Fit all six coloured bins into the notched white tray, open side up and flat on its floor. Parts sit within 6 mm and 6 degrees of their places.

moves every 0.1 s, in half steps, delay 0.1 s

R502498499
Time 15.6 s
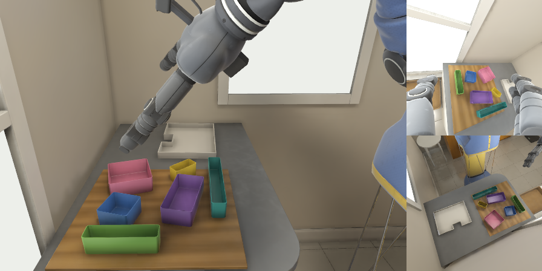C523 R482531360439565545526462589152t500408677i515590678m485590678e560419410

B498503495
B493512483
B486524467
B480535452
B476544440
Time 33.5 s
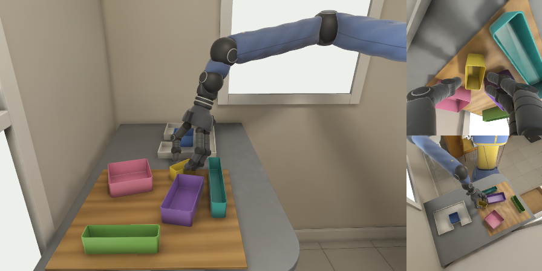C523 R485608450468589468569499428052t500462676i515536678m485537678e611511521

R502518499
R501512497
hold
hold
hold
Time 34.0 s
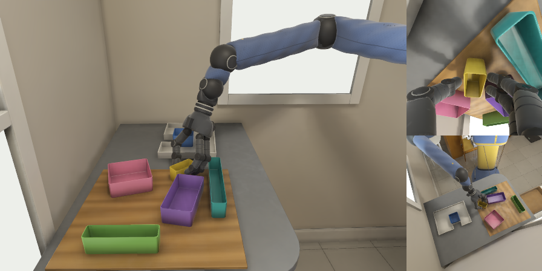C523 R485612450468589468569500428052t500462676i515536678m485537678e611514521

hold
Rt500503500i500496500m500496500
Rt500504500i500495500m500495500
Ri500495500
Rt500504500i500495500m500495500
Rt500504500i500495500m500495500
Rt500504500i500495500m500495500
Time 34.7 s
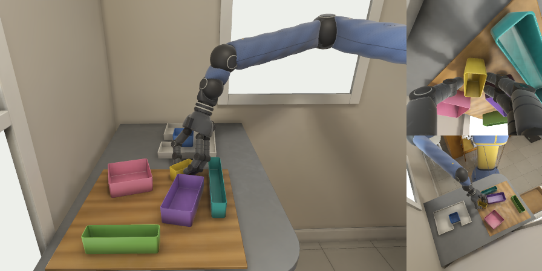C523 R485612450468589469569500428043t500466676i515531678m485531678e611514521

Rt500504500i500495500m500495500
Rt500500501i500499500m500499500
Rt500504499i500497499m500498499
Rt500508498i500494498m500495498
Rt500510497i500493498m500493498
R502492499
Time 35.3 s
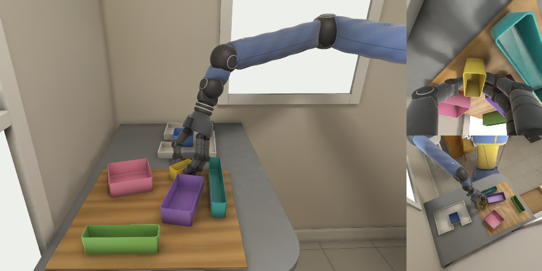C523 R485612450468589469569500428036t500469676i515528678m485528678e611514521

R502484499t500510497i500492498m500493498
R501470502
R503456508500502500500
R506440527500508500500
R510436551500512500500e531470513
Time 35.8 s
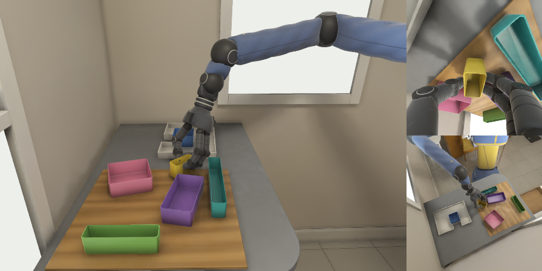C523 R485607452467589469569500427035t500470676i515528678m485528678e612512522

R514448575500516500500
R516464593500520500500
R517484601500522500500
R519494603502522499500e546504522
R520498605502522499500e545504520
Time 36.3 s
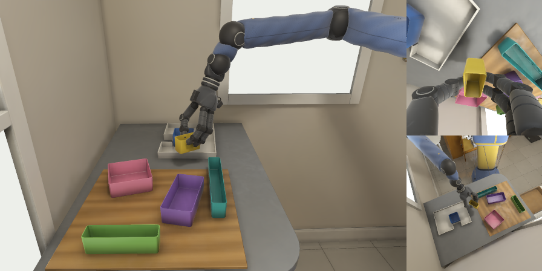C523 R488595472463589474557500418035t500470676i515528678m485528678e625507528

R519496603502522499500e544502519
R517496601500522500500e540506517
R517494604500524500500
R517496601503522501500
R517496601503522501500
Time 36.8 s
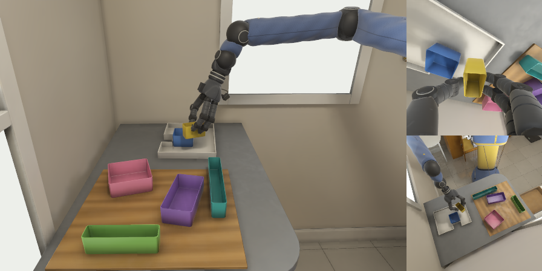C523 R493596501459589482538499408035t500470676i515528678m485528678e637508533

R517496601502524499500e528506510
R518496606502524499500e524502508
R519498603503522501500e522504507
R519500603503522501500e519508507
R519504600500522500500e513512506
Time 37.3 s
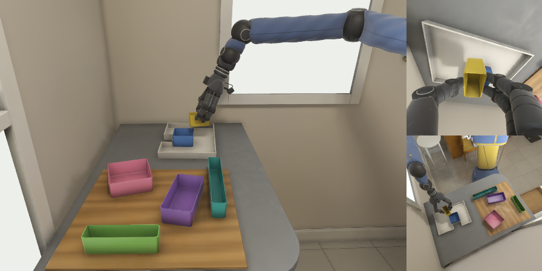C523 R497596530456589491519499402035t500470676i515528678m485528678e645509536

R516510595500522500500e508516504
R515520579503520501500e502520503
R512530557503514501500e498518501
R507530532503508501500e496518501
R503518512
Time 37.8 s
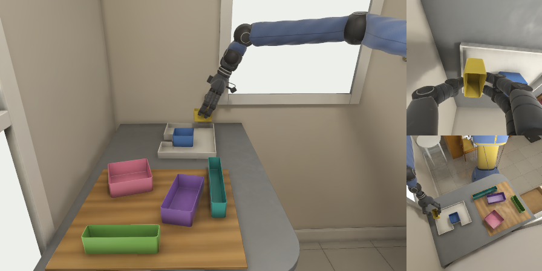C523 R501601553455589498501499400035t500470676i515528678m485528678e648512537

R502508499
hold
hold
hold
hold
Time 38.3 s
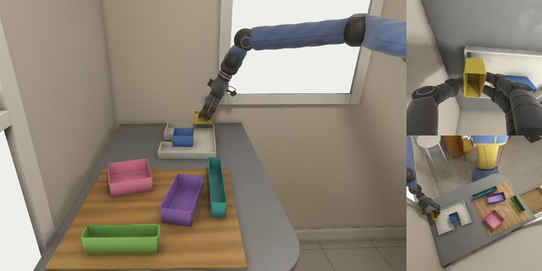C523 R501604555455589500500500400035t500470676i515528678m485528678e648513537

hold
R502494496
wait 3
R503502498498500501500
R504508499
R504516499497500499500
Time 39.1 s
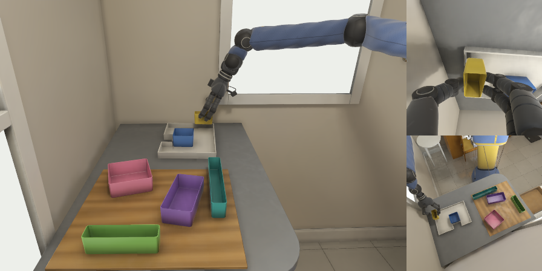C523 R502604555454589499500499400035t500470676i515528678m485528678e649513537

R501524497
R502528499
R504526499
R506516501
R504510499
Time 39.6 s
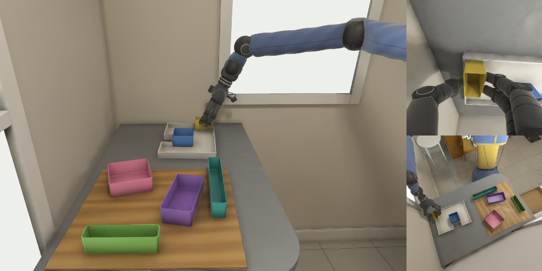C523 R502612555455589498500498400035t500470676i515528678m485528678e648517537

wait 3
Rt500507498i500494498m500495499
Rt500502500i500498500m500498500
Rt500499500i500501500m500501500
Rt500498500i500502500m500502500
Rt500497500i500503500m500503500
Rt500496500i500504500m500504500
Ri500504500m500504500
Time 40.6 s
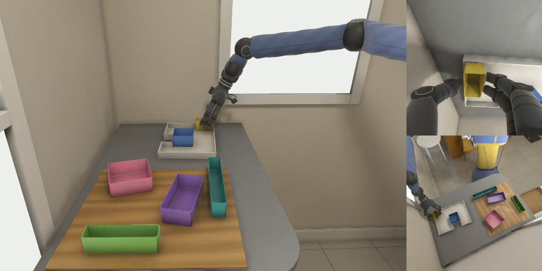C523 R502613556455589498500498400040t500467676i515530678m485530678e648518537

Ri500504500m500504500
hold
R501496497
R501494497
R501486497
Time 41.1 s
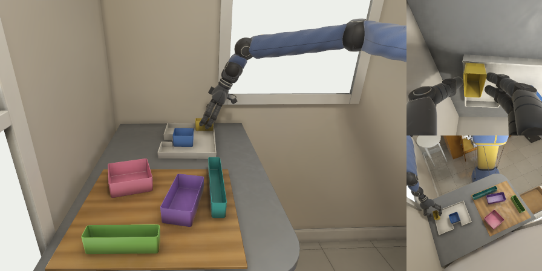C523 R502613556455589498500498400048t500464676i515535678m485535678e648518537

R501476497
R501466497
R501460497
R501462497
R501472497
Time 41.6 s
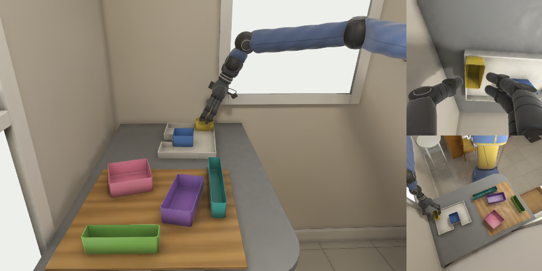C523 R502606556455589498500498400048t500464676i515535678m485535678e649515537

R501484497
hold
hold
R502492496t500504500i500495500m500496500
R500484493503498501500t500511500i500487500m500488500
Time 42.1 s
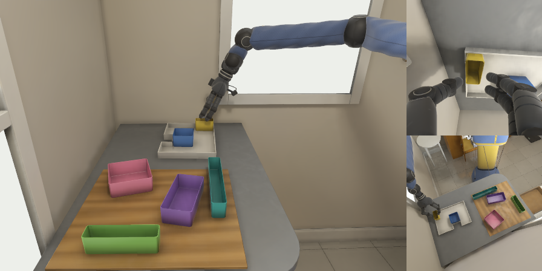C523 R502604556455589498500498400048t500464676i515535678m485535678e649514537

R494476480507494500500t500511500m500488500e489484495
R489474462511488498500t500511500i500487500m500488500
R480476441517480496500t500510500i500494500m500494500
R477484429522472493500t500504500i500494500m500495500
R473490424523470492500t500504500m500495500
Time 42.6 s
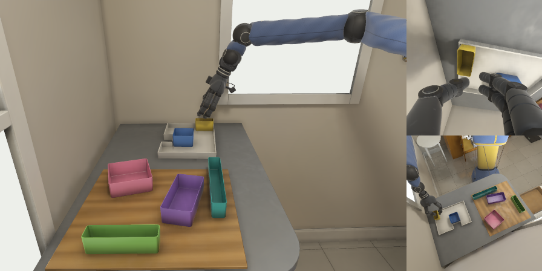C523 R499599547456590502511508401017t500480676i515519678m485520678e646510536

R473492420523470492500t500502499i500496499m500497499
R472496422523470492500t500502500i500499500m500497500e444476477
R472496422523470492500t500502499i500497499m500498499e442472474
R472494418522470490500t500500501i500501500m500499500
R475498420522470490500i500501500
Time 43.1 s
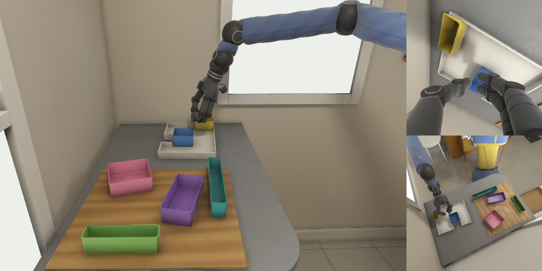C523 R492598527461592510540527412010t500483676i515515678m485516678e634502531

R472494422522470490500t500500501
R474496421521470488500
R471496421520470487500e428478457
R474498421520470487500e427474452
R473496420520470487500
